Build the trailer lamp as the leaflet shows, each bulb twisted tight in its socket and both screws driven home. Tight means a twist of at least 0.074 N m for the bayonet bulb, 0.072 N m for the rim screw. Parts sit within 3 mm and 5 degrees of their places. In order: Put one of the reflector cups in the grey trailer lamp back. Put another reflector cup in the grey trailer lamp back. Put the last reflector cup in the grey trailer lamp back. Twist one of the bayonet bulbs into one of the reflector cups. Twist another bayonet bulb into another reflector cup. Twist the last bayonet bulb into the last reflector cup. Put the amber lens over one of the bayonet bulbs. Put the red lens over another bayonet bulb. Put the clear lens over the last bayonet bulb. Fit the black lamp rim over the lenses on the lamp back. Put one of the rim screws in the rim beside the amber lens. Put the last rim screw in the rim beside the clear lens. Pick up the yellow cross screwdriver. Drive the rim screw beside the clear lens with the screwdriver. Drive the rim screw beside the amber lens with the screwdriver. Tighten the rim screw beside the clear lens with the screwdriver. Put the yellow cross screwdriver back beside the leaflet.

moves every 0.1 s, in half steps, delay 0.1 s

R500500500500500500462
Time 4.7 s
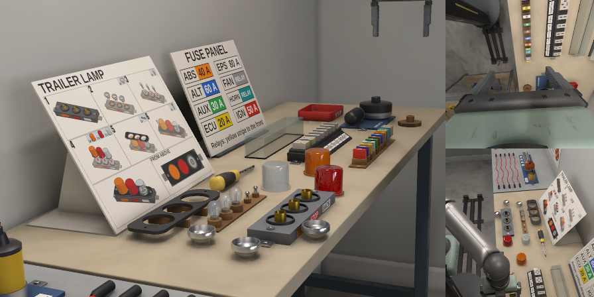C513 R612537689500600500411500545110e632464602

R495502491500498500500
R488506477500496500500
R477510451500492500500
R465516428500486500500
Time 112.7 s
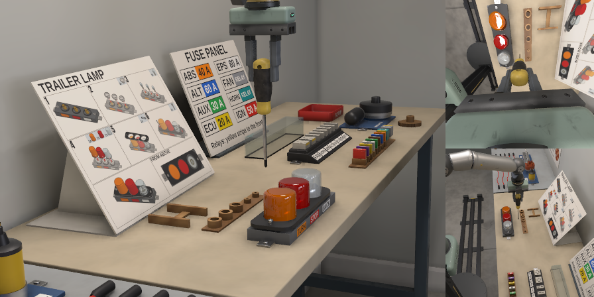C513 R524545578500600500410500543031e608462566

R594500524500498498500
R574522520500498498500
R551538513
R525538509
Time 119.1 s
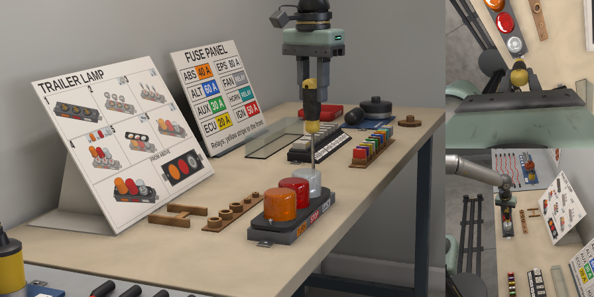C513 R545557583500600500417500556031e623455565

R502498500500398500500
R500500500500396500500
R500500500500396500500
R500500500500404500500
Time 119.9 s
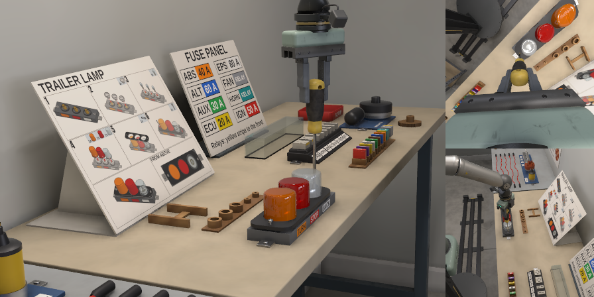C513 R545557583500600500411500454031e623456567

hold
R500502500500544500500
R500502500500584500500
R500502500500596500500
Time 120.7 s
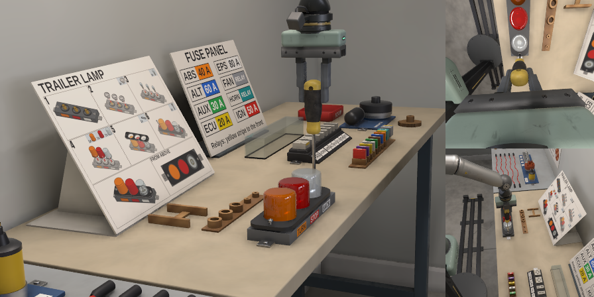C513 R545557583500600500417500556031e622456564

R500504500500598500500e498502500
R500504500500598500500
R500504502500598500500
R500504500500596500500
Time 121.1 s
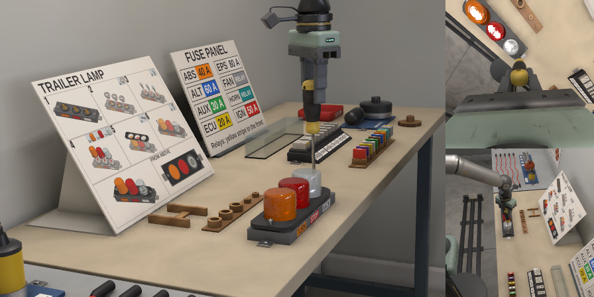C513 R545557583500600500478500598031e622456563

R500504500500596500500
R500504500500598500500
R500504500500598500500
R500504500500598500500
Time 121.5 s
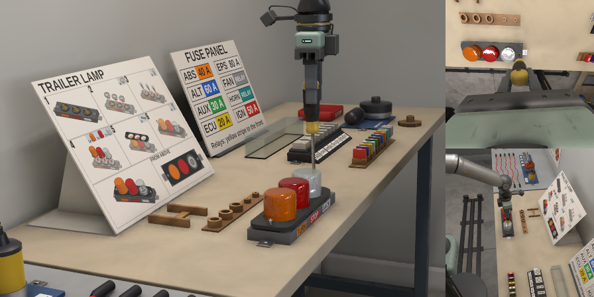C513 R545557583500600500550500586031e622456561

R500504500500598500500
R500504500500598500500
R500504500500598500500
R500504500500598500500
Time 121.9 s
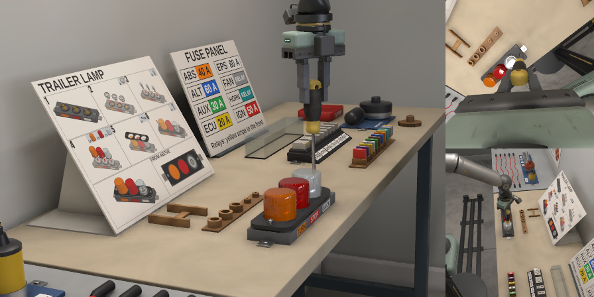C513 R545557583500600500593500537031e621456560

R500504500500596500500
R500504500500596500500e498500498
R500504500500598500500
R500504500500598500500
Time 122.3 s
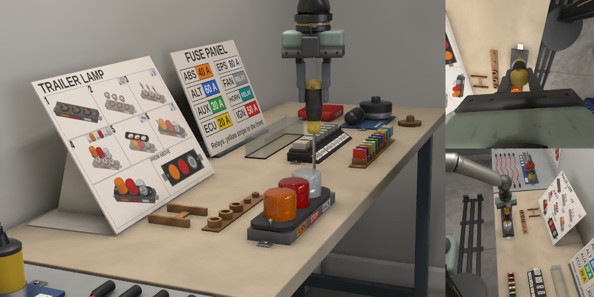C513 R545557583500600500594500465031e621456559

R500502500500598500500
R500502500500598500500
R500500500500590500500
R500496498500556500500
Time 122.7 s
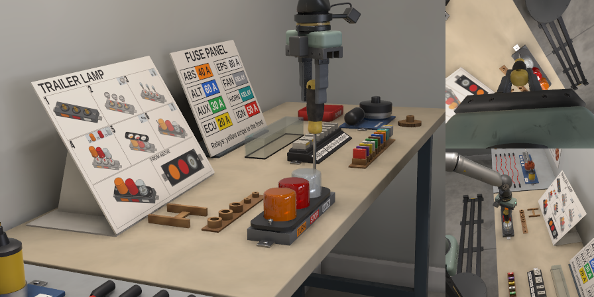C513 R545557584500600500544500410031e620456557

R500494500500512500500
R500494500500458502500
R500498500500414500500
R500500500500398500500
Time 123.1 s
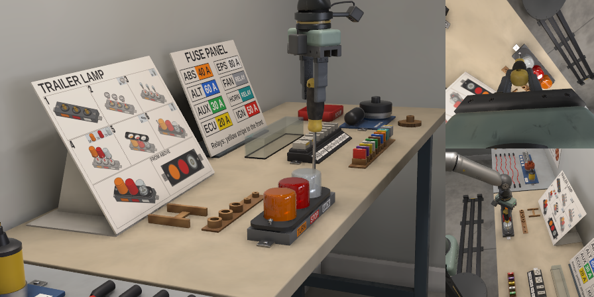C513 R545556583499600500551500414031e621456556

R498500500500398500500
R500498500500398500500
R500500500500396500500
R500500502500396500500
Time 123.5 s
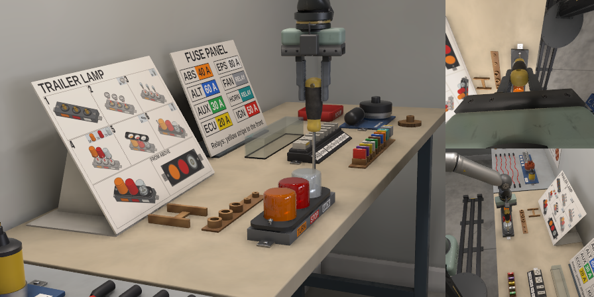C513 R545557583500600500599500487031e621456559

R500500502500398500500
R500498500500398500500
R498498498500396500500
R498500500500396500500e502500514
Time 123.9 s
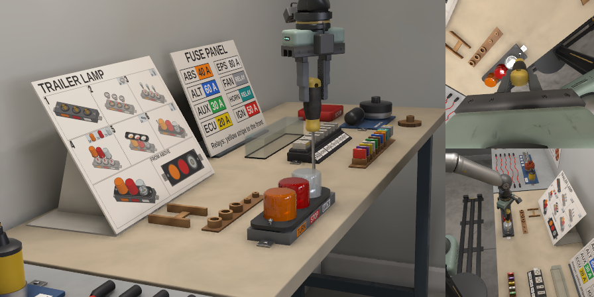C513 R545556583500600500579500562031e622456560

R500500500500396500500
R500500500500398500500
R500500498502398500500
R500500500502396500500
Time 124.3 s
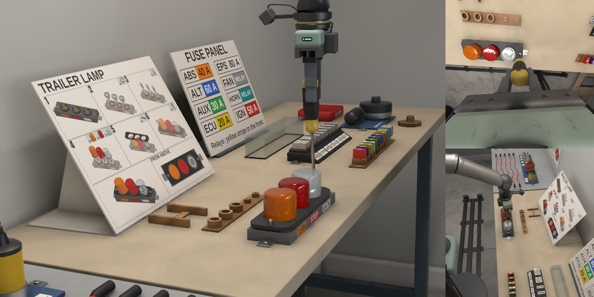C513 R545557583500600500511500599031e622456562

R500498500500396500500
R500500500500396500500
R500500500500396500500
R502500498500398500500
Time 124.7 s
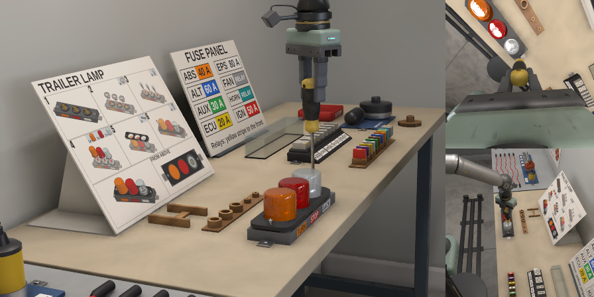C513 R545556583500600500436500577031e623456564

R502500500500398500500
R500500500500396500500
R500500500500396500500
R500500500500396500500
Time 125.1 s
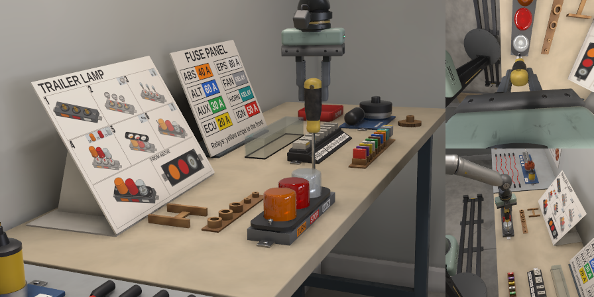C513 R545557583500600500400500508031e623456565

R500500500500404500500
R500504500500442500500
R500506500500480500500
hold
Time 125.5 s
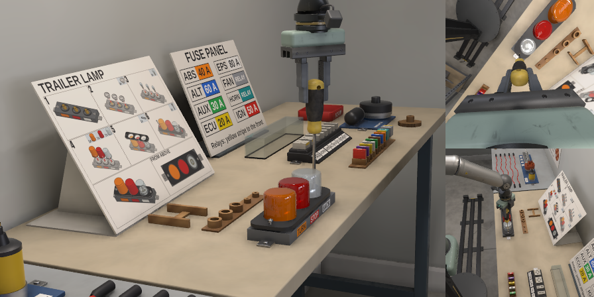C513 R545557583500600500407500463031e623456566

hold
R500500500500544502500
R500502500500590502500
R500502500500604500500e500500500
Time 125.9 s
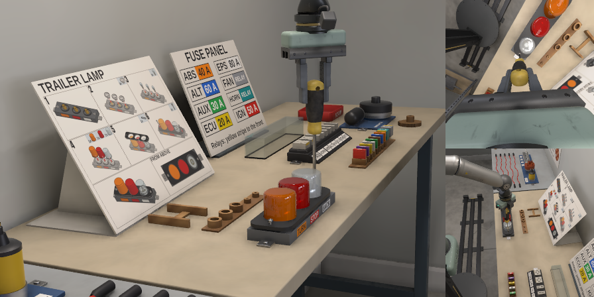C513 R545557583500600500400500495031e623456565

R498502500500602500500
R500502502500602500500
R500502500500604500500
R500504500500604500500
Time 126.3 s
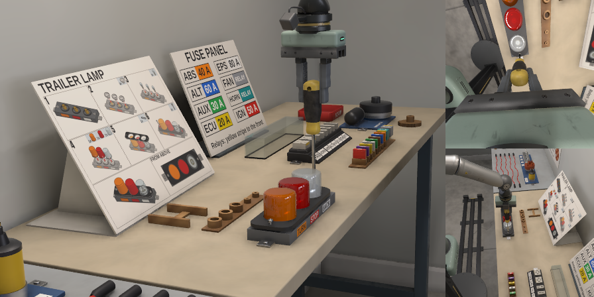C513 R545557583500600500420500560031e622456565

R500504500500604500500
R500504500500604500500
R500504500500604500500
R500504500500604500500
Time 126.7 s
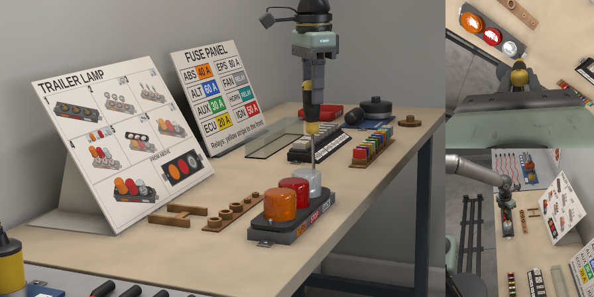C513 R545557583500600500488500599031e622456563

R500504500500604500500
R500504500500602500500
R500504500500602500500
R500504500500604500500
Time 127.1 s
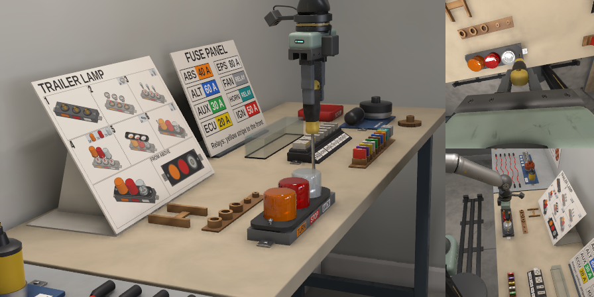C513 R545557583500600500570500572031e621456560

R500504500500604502500
R500504500500604502500e500500498
R500504500500604502500
R500504500500602500500
